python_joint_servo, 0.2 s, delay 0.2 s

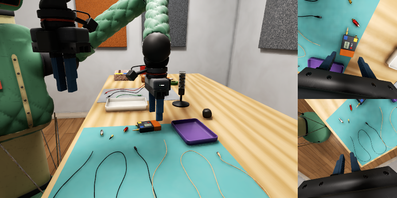R joints 118 24 -97 113 115 -85 149, 602 66 188, 0 -1 -100, 89 45 0, 18. L joints -30 134 23 123 116 -59 107, 628 328 55, 0 0 -100, -87 49 0, 68. Torso joints 448. Camera 1012 -82 285, -68 67 -31, 70 71 0
right.servo_j([2.059, 0.422, -1.694, 1.965, 2.006, -1.486, 2.595])
right.gripper.move(0.018)
left.servo_j([-0.532, 2.335, 0.408, 2.152, 2.022, -1.029, 1.875])
left.gripper.move(0.068)
torso.move(0.448)

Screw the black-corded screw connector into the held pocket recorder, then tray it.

right.servo_j([2.058, 0.421, -1.694, 1.966, 2.004, -1.484, 2.596])
left.servo_j([-0.612, 2.311, 0.434, 2.160, 1.932, -1.008, 1.930])
torso.move(0.449)
